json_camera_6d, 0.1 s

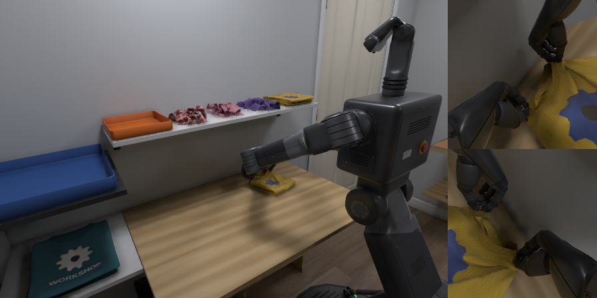R 278 125 1539, -7 86 51, -85 -31 42, 0, tips 15 38 125, 21 53 126, 4 52 126, -12 47 122, -27 49 110. L 157 168 1442, -6 86 51, 20 51 -84, 0, tips 16 -42 123, 21 -57 126, 4 -56 125, -13 -51 122, -28 -53 109. Base. Camera 1493, -5 -94 -35
{"right": {"position": [0.278, 0.125, 1.539], "rotation": [-0.518, 0.407, -0.753, -0.853, -0.313, 0.418], "gripper": 0.000, "thumb": [0.015, 0.038, 0.125], "index": [0.021, 0.053, 0.126], "middle": [0.004, 0.052, 0.126], "ring": [-0.012, 0.047, 0.122], "little": [-0.027, 0.049, 0.110]}, "left": {"position": [0.157, 0.168, 1.442], "rotation": [0.979, -0.049, 0.200, 0.197, 0.513, -0.835], "gripper": 0.000, "thumb": [0.016, -0.042, 0.123], "index": [0.021, -0.057, 0.126], "middle": [0.004, -0.056, 0.125], "ring": [-0.013, -0.051, 0.122], "little": [-0.028, -0.053, 0.109]}, "base": [0.000, 0.000, 0.000]}

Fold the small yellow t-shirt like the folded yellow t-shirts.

{"right": {"position": [0.278, 0.126, 1.542], "rotation": [-0.518, 0.407, -0.752, -0.853, -0.312, 0.418], "gripper": 0.000, "thumb": [0.017, 0.059, 0.118], "index": [0.020, 0.040, 0.121], "middle": [0.005, 0.046, 0.123], "ring": [-0.012, 0.048, 0.122], "little": [-0.027, 0.049, 0.110]}, "left": {"position": [0.156, 0.170, 1.444], "rotation": [0.978, -0.049, 0.200, 0.197, 0.513, -0.836], "gripper": 0.000, "thumb": [0.017, -0.055, 0.118], "index": [0.020, -0.046, 0.122], "middle": [0.004, -0.052, 0.123], "ring": [-0.013, -0.051, 0.122], "little": [-0.028, -0.053, 0.109]}, "base": [0.000, 0.000, 0.000]}
